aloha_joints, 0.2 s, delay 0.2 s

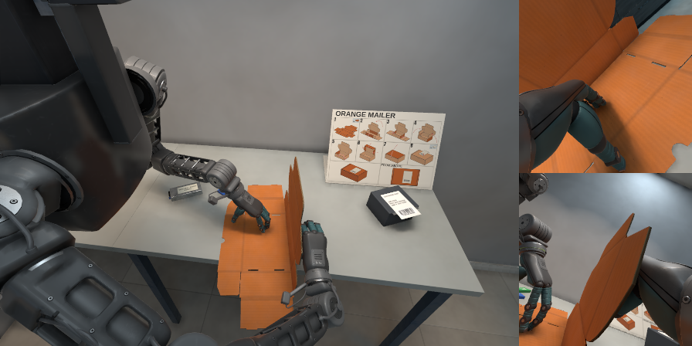R joints 58 28 -98 64 12 62 57, 491 26 975, -16 86 -49, 10 51 86, 9, tips 15 35 124, 21 59 126, 4 59 125, -12 60 122. L joints -25 13 -23 130 -6 -72 15, 323 125 873, -11 2 -99, -97 21 11, 96, tips 15 10 124, 21 -101 126, 4 -104 125, -13 -104 122. Torso joints 463. Base. Camera 412 -437 1607, -6 75 -66, 100 6 -2
[-0.438, 0.235, -0.397, 2.270, -0.100, -1.258, 0.256, 1.00, 0.015, 0.010, 0.124, 0.021, -0.101, 0.126, 0.004, -0.104, 0.125, -0.013, -0.104, 0.122, 1.017, 0.482, -1.719, 1.112, 0.216, 1.090, 1.003, 0.10, 0.015, 0.035, 0.124, 0.021, 0.059, 0.126, 0.004, 0.059, 0.125, -0.012, 0.060, 0.122, 0.463, 0.000, 0.000, 0.000]

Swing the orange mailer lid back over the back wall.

[-0.431, 0.233, -0.397, 2.259, -0.087, -1.278, 0.251, 1.00, 0.015, 0.010, 0.124, 0.021, -0.104, 0.125, 0.005, -0.102, 0.127, -0.013, -0.104, 0.122, 0.980, 0.479, -1.702, 1.024, 0.350, 1.079, 1.189, 0.14, 0.015, 0.031, 0.125, 0.021, 0.060, 0.126, 0.004, 0.060, 0.125, -0.012, 0.060, 0.122, 0.463, 0.000, 0.000, 0.000]
